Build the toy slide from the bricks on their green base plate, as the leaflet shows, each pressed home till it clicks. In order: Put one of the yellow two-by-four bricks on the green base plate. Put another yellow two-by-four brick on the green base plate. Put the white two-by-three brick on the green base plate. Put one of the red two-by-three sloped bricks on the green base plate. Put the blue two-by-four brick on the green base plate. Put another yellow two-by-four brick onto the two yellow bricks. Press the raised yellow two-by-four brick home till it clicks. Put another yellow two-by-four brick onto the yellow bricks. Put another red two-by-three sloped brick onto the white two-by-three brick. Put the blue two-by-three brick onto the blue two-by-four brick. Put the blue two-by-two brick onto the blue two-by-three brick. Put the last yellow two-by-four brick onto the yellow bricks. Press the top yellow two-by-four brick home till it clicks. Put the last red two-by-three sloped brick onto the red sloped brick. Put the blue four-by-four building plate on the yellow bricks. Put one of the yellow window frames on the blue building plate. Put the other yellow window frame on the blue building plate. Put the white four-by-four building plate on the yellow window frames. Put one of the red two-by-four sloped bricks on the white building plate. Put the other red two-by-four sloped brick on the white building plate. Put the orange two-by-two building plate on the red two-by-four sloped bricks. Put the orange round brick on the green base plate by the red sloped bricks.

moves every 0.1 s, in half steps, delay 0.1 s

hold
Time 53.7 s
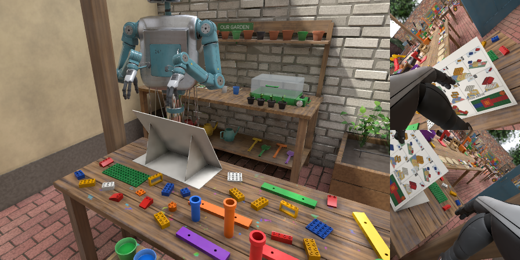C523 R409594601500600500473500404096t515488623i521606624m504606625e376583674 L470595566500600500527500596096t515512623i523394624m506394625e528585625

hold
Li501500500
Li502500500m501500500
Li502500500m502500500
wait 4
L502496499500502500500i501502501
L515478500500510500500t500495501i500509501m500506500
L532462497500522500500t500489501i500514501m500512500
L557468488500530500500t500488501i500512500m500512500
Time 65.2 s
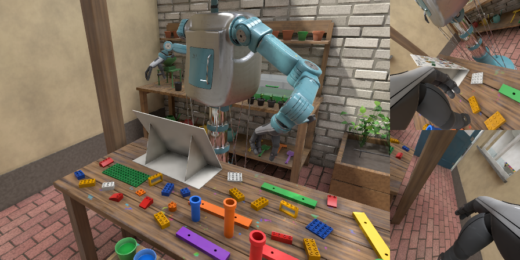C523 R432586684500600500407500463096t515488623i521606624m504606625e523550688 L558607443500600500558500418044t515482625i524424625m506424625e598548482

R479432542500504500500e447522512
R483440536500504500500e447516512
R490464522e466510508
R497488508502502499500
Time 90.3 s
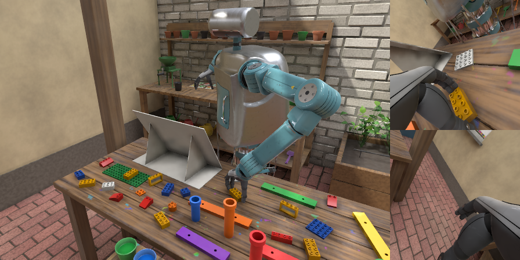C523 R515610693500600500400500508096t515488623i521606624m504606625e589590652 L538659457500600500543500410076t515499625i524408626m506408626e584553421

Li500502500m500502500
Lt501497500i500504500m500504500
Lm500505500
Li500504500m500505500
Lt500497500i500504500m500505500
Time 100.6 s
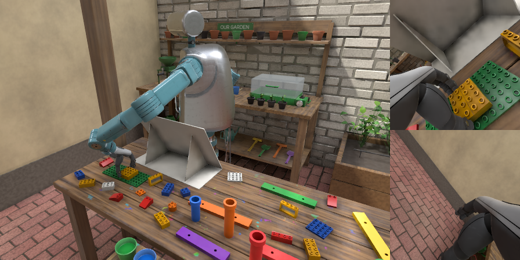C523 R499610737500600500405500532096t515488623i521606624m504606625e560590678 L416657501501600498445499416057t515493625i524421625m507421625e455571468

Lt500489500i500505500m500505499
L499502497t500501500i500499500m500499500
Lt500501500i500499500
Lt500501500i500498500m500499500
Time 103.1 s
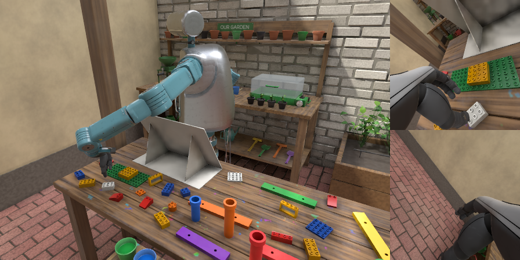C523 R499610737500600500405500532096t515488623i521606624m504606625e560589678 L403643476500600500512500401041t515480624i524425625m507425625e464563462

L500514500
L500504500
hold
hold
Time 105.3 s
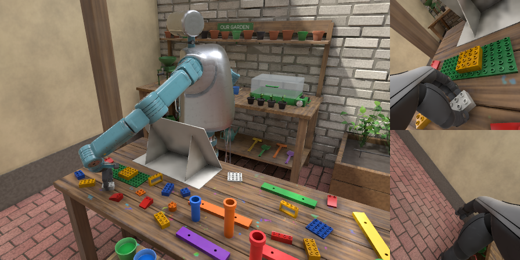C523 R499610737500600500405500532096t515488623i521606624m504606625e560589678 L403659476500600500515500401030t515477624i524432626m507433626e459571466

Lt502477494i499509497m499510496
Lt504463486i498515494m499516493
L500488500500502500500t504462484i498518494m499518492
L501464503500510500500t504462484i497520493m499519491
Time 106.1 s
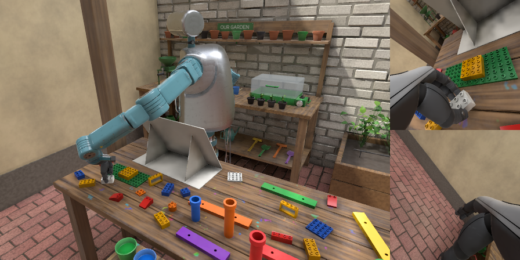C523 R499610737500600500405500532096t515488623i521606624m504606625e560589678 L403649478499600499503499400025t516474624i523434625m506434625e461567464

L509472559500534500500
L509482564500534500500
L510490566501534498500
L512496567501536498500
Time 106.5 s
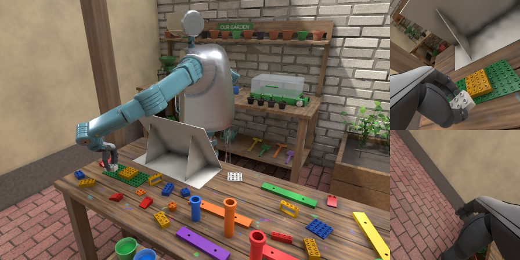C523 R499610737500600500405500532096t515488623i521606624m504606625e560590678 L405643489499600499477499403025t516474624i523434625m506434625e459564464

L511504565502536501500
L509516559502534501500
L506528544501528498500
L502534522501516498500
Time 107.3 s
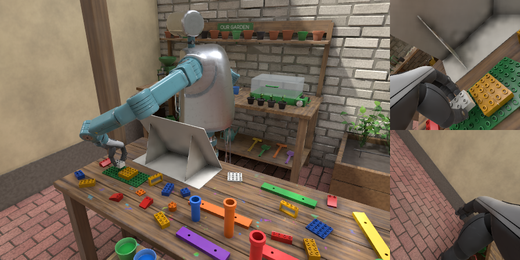C523 R499610737500600500405500532096t515488623i521606624m504606625e560590678 L407649506500600500446500416025t516474624i523434625m506434625e451569470

hold
hold
L500502500500502500500
L498506499500504500500e493496505
L500512500500504500500
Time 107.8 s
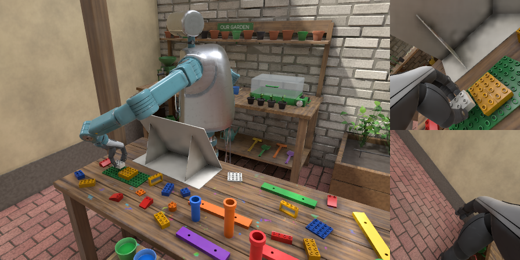C523 R499610737500600500405500532096t515488623i521606624m504606625e560590678 L407650506500600500445500416025t516474624i523434625m506434625e451569470

L498516499
L501520498
L500520500
L502516501
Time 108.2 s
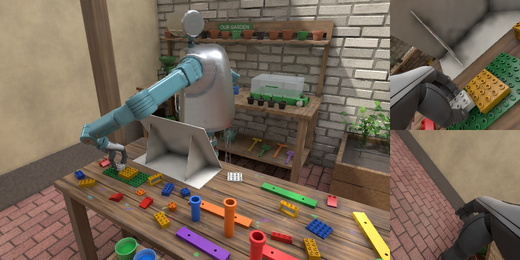C523 R499610737500600500405500532096t515488623i521606624m504606625e560589678 L407654505500600500444500417025t516474624i523434625m506434625e449570472

L501510498
L501508498
L500508500
L499506502
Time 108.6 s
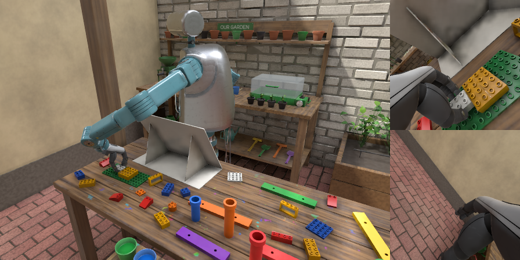C523 R499610737500600500405500532096t515488623i521606624m504606625e560589678 L407656505500600500444500417025t516474624i523434625m506434625e449571472

hold
L502502501
L503502499t503463484m499519492
L501502498
L499504497
L499508497
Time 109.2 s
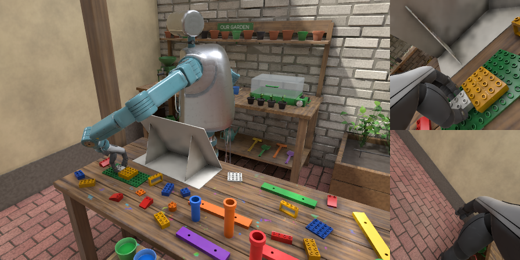C523 R499610737500600500405500532096t515488623i521606624m504606625e560589678 L407656505500600500444500417025t515474624i523434625m506434625e449572473

L499516497
L499522497
L499526497
L499522497
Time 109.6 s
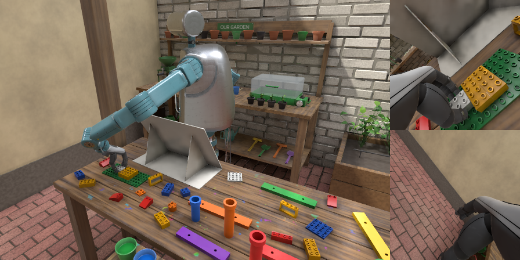C523 R499610737500600500405500532096t515488623i521606624m504606625e560589678 L407657505500600500444500417025t515474624i523434625m506434625e448573473

hold
L499522497
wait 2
L500524496499500502500
L498526495500500504500
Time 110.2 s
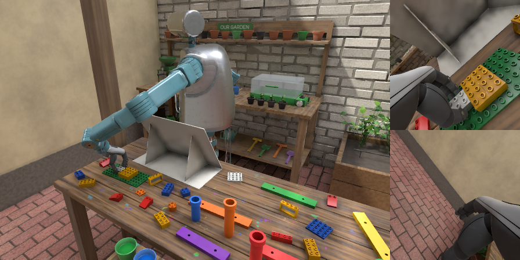C523 R499611737500600500405500532096t515488623i521606624m504606625e560590678 L407658505499600501444500417025t515474624i523434625m506434625e448573473

L499526497499500502500
R497496496501500498500 L501526498497500496500
L498526499497500494500
R496498498 L499526497496500495500
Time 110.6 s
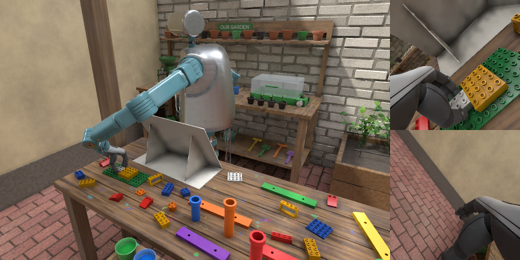C523 R499610737500600500405500532096t515488623i521606624m504606625e560589678 L407658506499600500445500417025t515474624i523434625m506434625e448573473

L499522497498500499500
L500518496501502503500
L500514496
L499510497
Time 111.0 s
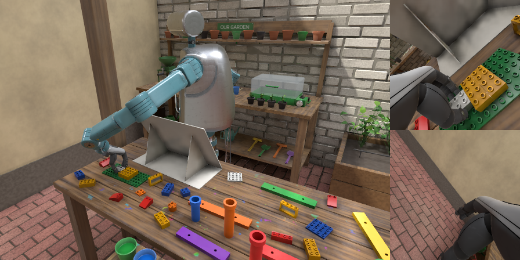C523 R499610737500600500405500532096t515488623i521606624m504606625e560589678 L407658505499600500444500417025t515474624i523434625m506434625e448573474

L499506497
L499504497t503471489i499515495m500514494
L499504497t501490498i500505499m500505499
Lt500501500i500499500m499500500
Lt500501500i499499500m499499500
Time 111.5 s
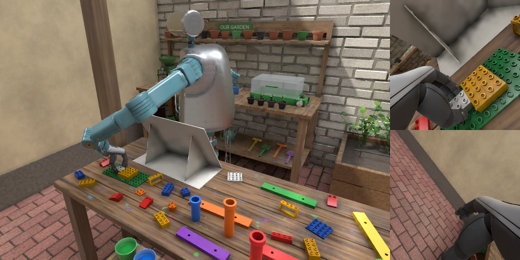C523 R499610737500600500405500532096t515488623i521606624m504606625e560589678 L407657505499600500444500417026t516475624i524433625m506434625e448573473

L499504497t500501500i499498500m500498500
Lt500502500i500498500m500498500
Lt500506500i500494500m500495500
Lt500505500i500493500m501494500
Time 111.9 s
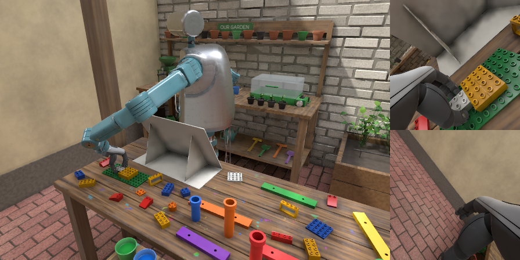C523 R499610737501600500405500532096t515488623i521606624m504606625e560589678 L407658505500600500444500417031t515477624i523431625m506431625e448573473

Lt500503500i501492500m501493500
Lt500500501i501494500
L500496500t500499500i501498500m501496500
L500472500500498500500i500503500
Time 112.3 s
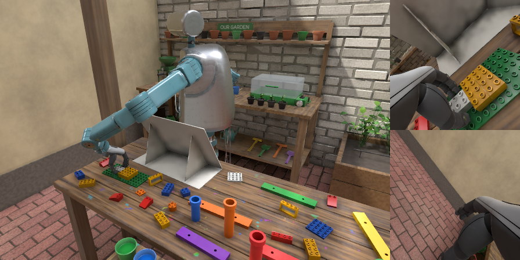C523 R499610737501600500405500532096t515488623i521606624m504606625e560589678 L407658505499600500444500417042t515481624i524423625m506425625e448573473

L500444496m500501500
L504426475500494500500m499503500e525458470
L511422449500490500500t500503500i500499500m499500500
L516440423501490498500m500499500
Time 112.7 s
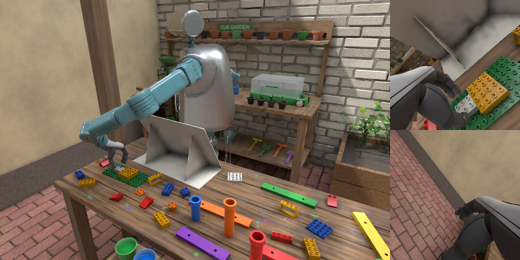C523 R499610737501600500405500532096t515488623i521606624m504606625e560589678 L408648503499600500446499416040t515480624i524426625m507425625e452568469

L522464403501490498500t500502500
L522486394501490498500
L524496391500488500500
L524500391500488500500
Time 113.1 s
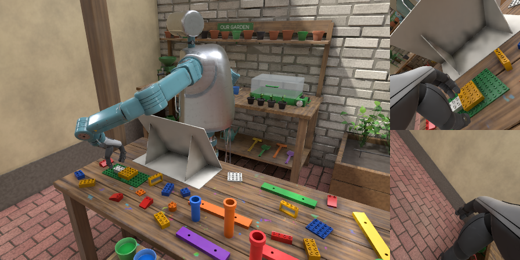C523 R499610737500600500405500532096t515488623i521606624m504606625e560589679 L412639484500600500452500412044t515482624i524424625m507424625e460563463

L522504394498490499500
L519516408498492499500
L516528427498492499500
L510538456e475516514
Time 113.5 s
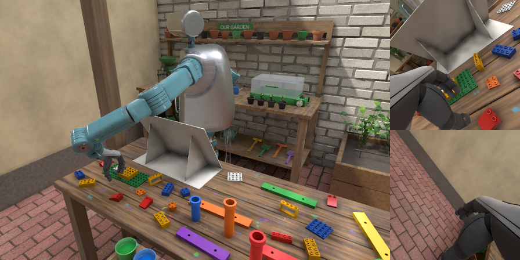C523 R499610737500600500405500532096t515488623i521606624m504606625e560589679 L417640463500600500459500409044t515482624i524424625m507424625e463563463

L503538481498498499500e478514516
L497526496
L500516500
hold
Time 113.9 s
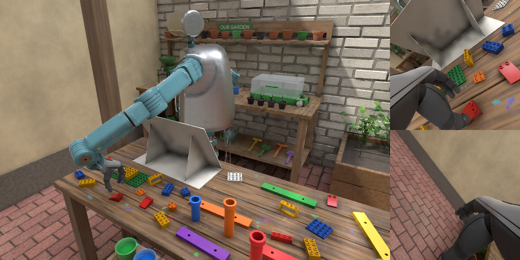C523 R499610737501600500405500532096t515488623i521606624m504606625e560589679 L418647457500600500462500408044t515482624i524424625m507424625e459567465

hold
hold
L500516500500498500500
L500534500
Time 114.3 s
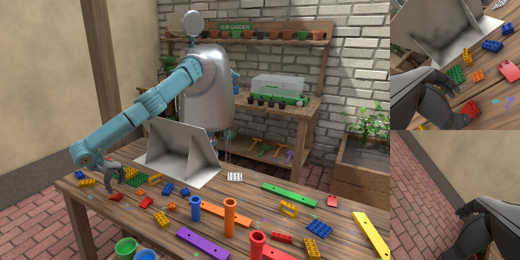C523 R499610737501600500405500532096t515488623i521606624m504606625e560589678 L418648457500600500462500408044t515482624i524424625m507424625e458567465

L499544502
L499542502
L500534500
L500526500
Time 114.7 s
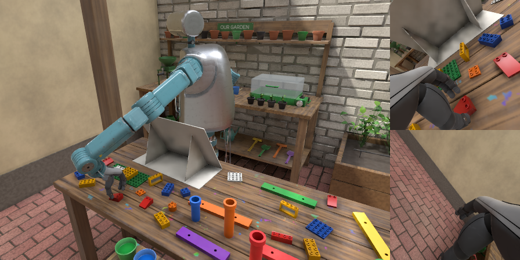C523 R499610737501600500405500532096t515488623i521606624m504606625e560589678 L418655457500600500462500407044t515482624i524424625m507424625e455573469

hold
L500504500
hold
Lt500495500i500504500m500505500
hold
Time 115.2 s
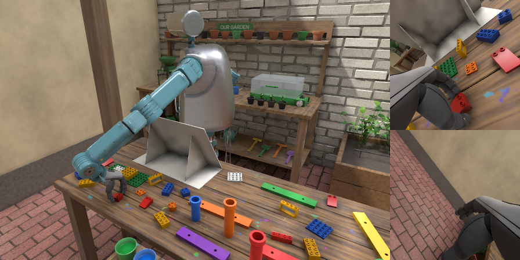C523 R499610737501600500405500532096t515488623i521606624m504606625e560589678 L418659457500600500462500407044t515482624i524424625m507424625e453576471

Li500504500m500505500
Lt500496500i500504500m500505500
Li500504500m500505500
Lt500497500i500504500m500505500
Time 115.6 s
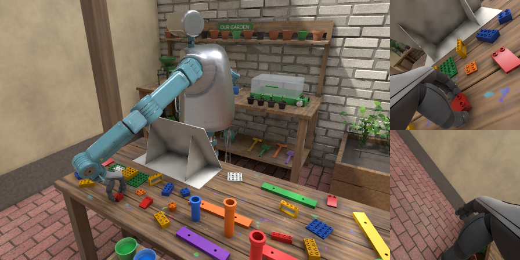C523 R499610737501600500405500532096t515488623i521606624m504606625e560589678 L418659457500600500462500407033t515477624i524429625m507430625e453576471

Lt500501500i500504500m499500500
Li500504500m500499500
Lt500493499i499502500m500504499
Lt502476493i499508497m500511496
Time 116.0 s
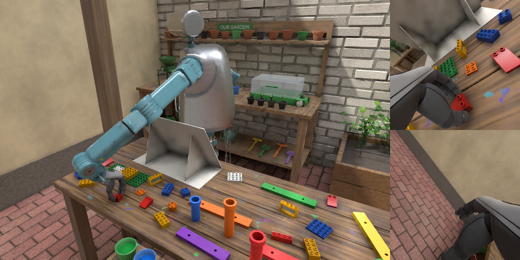C523 R499610737501600500405500532096t515488623i521606624m504606625e560589678 L418659457500600500462500407031t515478624i524433625m506432625e453576471

Lt504464486i498515495m499517493
Lt504462484i498518494m499518492
L500486500i497519494m499519492
L499460502
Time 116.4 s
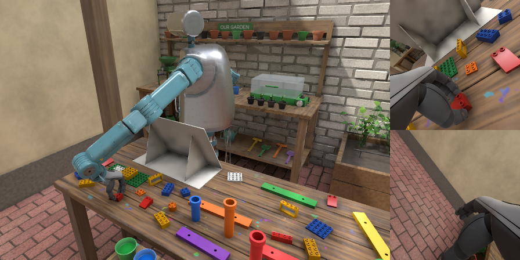C523 R499610737501600500405500532096t515488623i521606624m504606625e560589678 L418659457500600500462500407025t516473624i524433625m506433625e453576471

L494438515501502503500
L487428536502506501500i498519493
L479434561500508500500
L470452582500508500500
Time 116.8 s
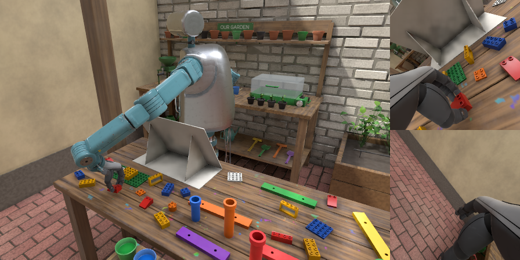C523 R499610737501600500405500532096t515488623i521606624m504606625e560589678 L417648461499600500460500408025t516473624i523433625m506433625e459567465

L466472593500508500500e490484502
L465488599503508499500e478494511
L464496601503508499500e468502517
L464500601502508501500e462506521
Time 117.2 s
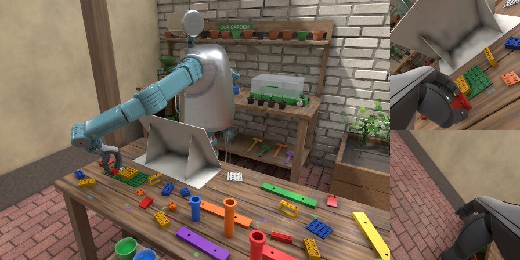C523 R499610737501600500405500532096t515488623i521606624m504606625e560589678 L410640479500600500455500411025t516473624i524433625m506433625e458563465

L465500599500508500500
L466502598500508500500
L469510588502506501500
L476526571502506501500
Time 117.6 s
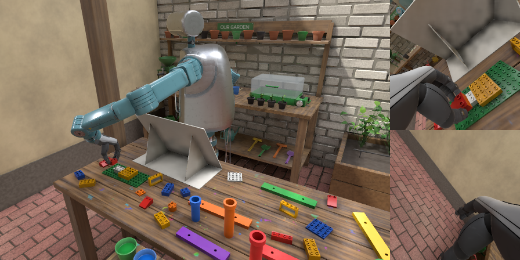C523 R499610737501600500405500532096t515488623i521606624m504606625e560589678 L402641500500600500450500414025t516473624i524433625m506433625e450565470

L485538546
L492540523500502500500
L499530506500502500500
L500518500
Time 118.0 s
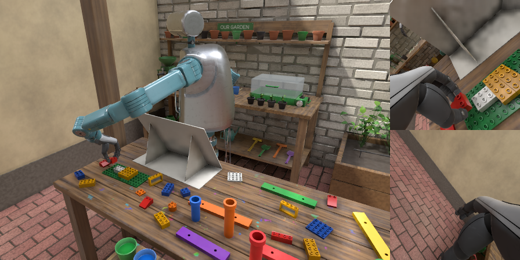C523 R499610737501600500405500532096t515488623i521606624m504606625e560589679 L399647511500600500447500415025t516473624i524433625m506433625e444570476

L500508500
hold
hold
hold
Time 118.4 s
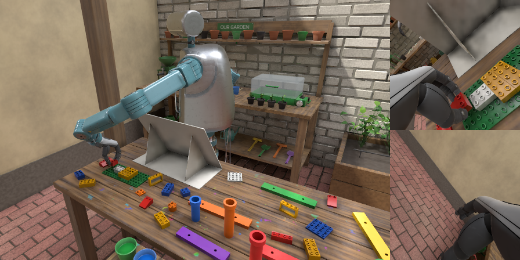C523 R499610737501600500405500532096t515488623i521606624m504606625e560589679 L399650511500600500447500415025t516473624i524433625m506433625e443571477

hold
L498502499501502498500
L497506501502504496500
L497512501
L500518500500502500500
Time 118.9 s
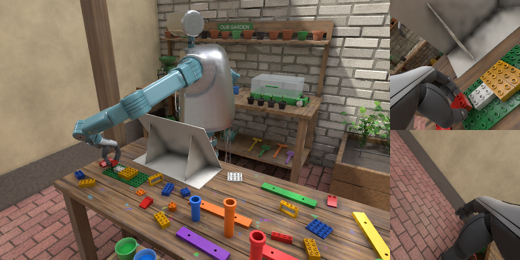C523 R499610737501600500405500532096t515488623i521606624m504606625e560589678 L399651511501600501445502416025t516473624i524433625m506433625e442571478

L500520500
L501518498
L501514498
L501512498
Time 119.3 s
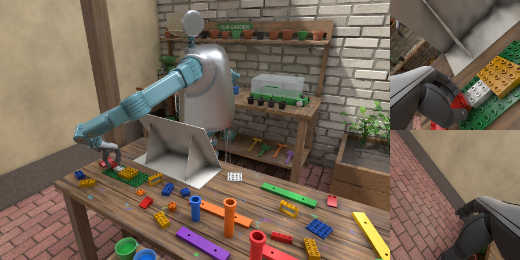C523 R499610737501600500405500532096t515488623i521606624m504606625e560589678 L399654510501600501445501417025t516473624i524433625m506433625e442574479

L500510500
L500508500
L499504502
L499502502
